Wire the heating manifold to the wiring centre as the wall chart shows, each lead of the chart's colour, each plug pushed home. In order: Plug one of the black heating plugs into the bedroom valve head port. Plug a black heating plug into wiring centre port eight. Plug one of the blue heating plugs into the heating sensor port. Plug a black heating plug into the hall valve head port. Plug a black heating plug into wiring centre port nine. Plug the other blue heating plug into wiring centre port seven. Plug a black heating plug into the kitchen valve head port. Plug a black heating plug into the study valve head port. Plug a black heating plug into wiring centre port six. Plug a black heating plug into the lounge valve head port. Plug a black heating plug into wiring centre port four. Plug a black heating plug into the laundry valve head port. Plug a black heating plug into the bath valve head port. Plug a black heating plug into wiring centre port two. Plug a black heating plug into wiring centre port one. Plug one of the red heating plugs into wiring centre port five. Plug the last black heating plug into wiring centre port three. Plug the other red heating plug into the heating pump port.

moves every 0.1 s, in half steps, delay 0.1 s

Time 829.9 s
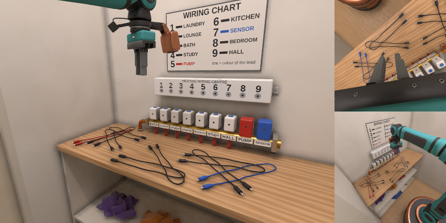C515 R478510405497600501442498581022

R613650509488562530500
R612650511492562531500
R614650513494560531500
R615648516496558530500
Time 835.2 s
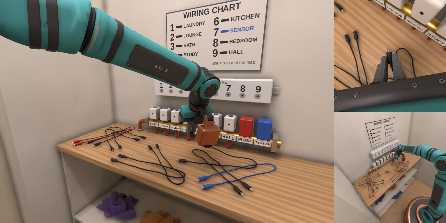C515 R522570423488589545596498528012

R524456544502612502500
R529466555504602501500
R534482562502576500500
R534496562502548498500
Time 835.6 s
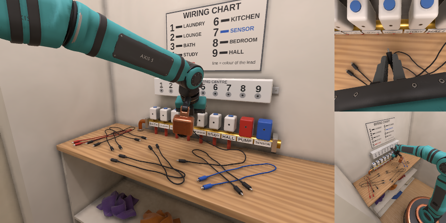C515 R526563431517589543593500463012

R525504546502524500500
hold
hold
hold
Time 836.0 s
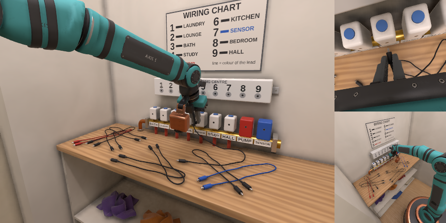C515 R531563438523588541586500449012

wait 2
R499498504
R501500506500500498500
R502500511
R503500513
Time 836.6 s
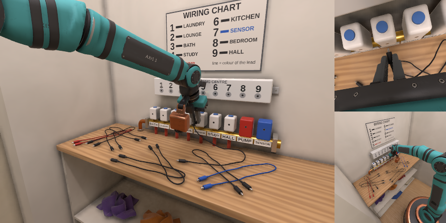C515 R531563438524588541586500449012

R505498513
R505496513
R505496513
R505496513
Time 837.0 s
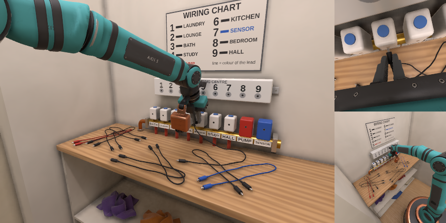C515 R532564440524588541586500449012

R507498516
R507498516
R507498516
hold
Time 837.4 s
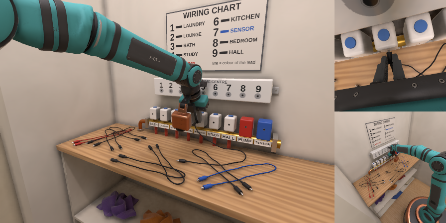C515 R533564441524589540586500449012

R502498509
R498496502
hold
hold
R498496500500500500500
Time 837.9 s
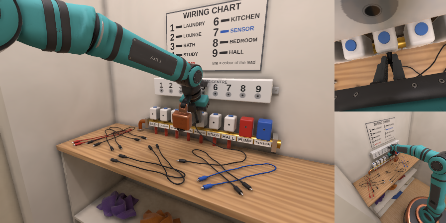C515 R533564442524588540586500449012

hold
hold
hold
hold
R498496500
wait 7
R498496500500500500510
